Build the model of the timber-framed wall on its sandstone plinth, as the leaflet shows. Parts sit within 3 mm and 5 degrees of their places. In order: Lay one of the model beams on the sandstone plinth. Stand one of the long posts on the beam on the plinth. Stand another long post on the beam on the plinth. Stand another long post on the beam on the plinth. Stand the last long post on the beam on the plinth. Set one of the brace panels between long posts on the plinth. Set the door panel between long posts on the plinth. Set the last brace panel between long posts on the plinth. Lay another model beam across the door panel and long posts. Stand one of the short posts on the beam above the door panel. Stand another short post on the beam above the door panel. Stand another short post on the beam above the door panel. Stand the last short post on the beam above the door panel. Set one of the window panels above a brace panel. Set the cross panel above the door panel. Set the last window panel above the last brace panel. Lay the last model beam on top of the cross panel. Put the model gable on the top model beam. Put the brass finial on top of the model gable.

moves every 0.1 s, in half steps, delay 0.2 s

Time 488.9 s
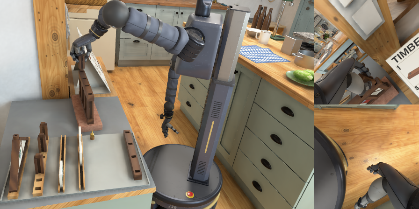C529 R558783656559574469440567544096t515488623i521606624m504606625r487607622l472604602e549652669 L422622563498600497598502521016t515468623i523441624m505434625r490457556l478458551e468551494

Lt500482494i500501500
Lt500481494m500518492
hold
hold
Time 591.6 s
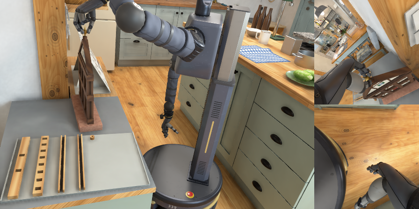C529 R558783656559574469440567544096t515488623i521606624m504606625r487607622l472604602e549652668 L433579535499600492593504537008t514465624i524444625m506440625r490457556l478458551e483547473

hold
L500504500t500492497i499502499m500507497
Lt500490497i499503499
Lm500508497
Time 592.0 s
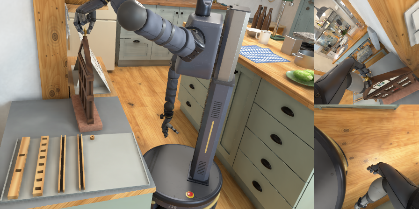C529 R558783656559574469440567544096t515488623i521606624m504606625r487607622l472604602e549652668 L433579535498600492593505537008t514465624i524444625m506440625r490457556l478458551e483546473

hold
Lt501490497
L500500500
L500496500
L500496500501500498500
L500498500t500493498i500501499m500506497
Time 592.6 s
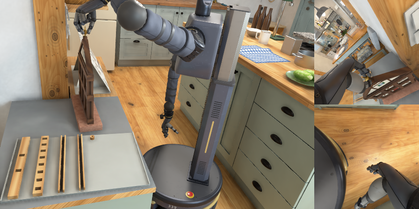C529 R558783656559574469440567544096t515488623i521606624m504606625r487607622l472604602e549652668 L433579535499600491593504537007t515465624i523444625m506441625r490457556l478458551e483546473

L500504500501500498500t499493498
L500508500
hold
hold
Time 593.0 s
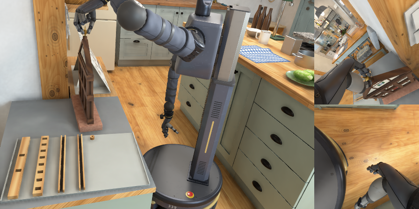C529 R558783656559574469440567544096t515488623i521606624m504606625r487607622l472604602e549652668 L433579535500600492593503537008t515465624i524444624m506441625r490457556l478458551e483546473

Lt500491498i499502500
Lt500490497m500507497
Li499503499
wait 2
L500500500
L500494500
L500496500499500497500
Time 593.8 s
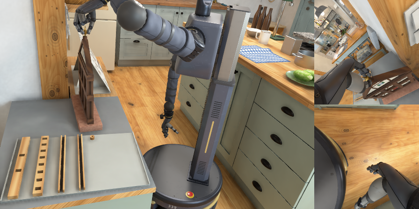C529 R558783656559574469440567544096t515488623i521606624m504606625r487607622l472604602e549652668 L433579535500600492593503537007t515465624i523444625m506441625r490457556l478458551e483546473

L498500499
L499504497
L501506498
L500506500
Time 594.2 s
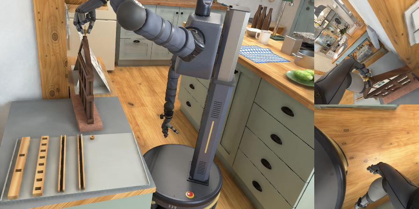C529 R558783656559574469440567544096t515488623i521606624m504606625r487607622l472604602e549652668 L433579535501600491593502537007t515465624i523444625m506441625r490457556l478458551e483546474

Lt499491498i500502500
Lt499493498i500501500m500506498
hold
hold
